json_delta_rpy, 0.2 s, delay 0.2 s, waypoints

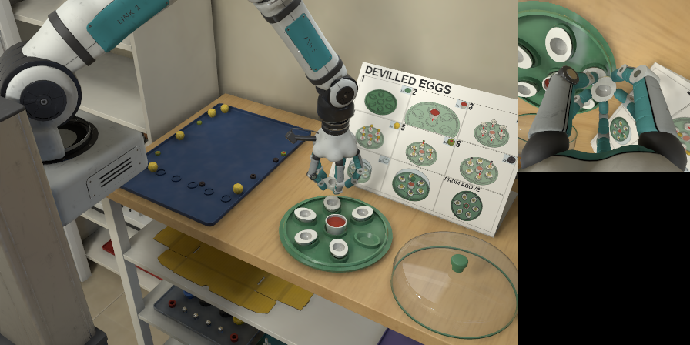R 553 -288 77, 5 1 -100, 85 -52 4, 41, tips 0 -27 147, 29 -9 147, 15 21 147, -19 26 147, -26 -8 147. Base. Camera -402 -757 867, 66 47 -58, 56 -83 -4

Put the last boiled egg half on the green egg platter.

{"arm": {"position": {"x": -28.0, "y": -43.2, "z": 0.1}, "rotation": {"roll": -0.4, "pitch": 0.0, "yaw": 0.5}, "grip": 0.17, "thumb": {"thumb_x": 0.0, "thumb_y": 3.6, "thumb_z": -1.4}, "index": {"index_x": -5.1, "index_y": 1.4, "index_z": -1.5}, "middle": {"middle_x": -3.0, "middle_y": -4.1, "middle_z": -2.0}, "ring": {"ring_x": 2.3, "ring_y": -4.8, "ring_z": -1.5}, "little": {"little_x": 6.4, "little_y": 2.4, "little_z": -2.2}}, "base": {"forward": -0.2, "left": -0.3, "turn_left": 0.0}}
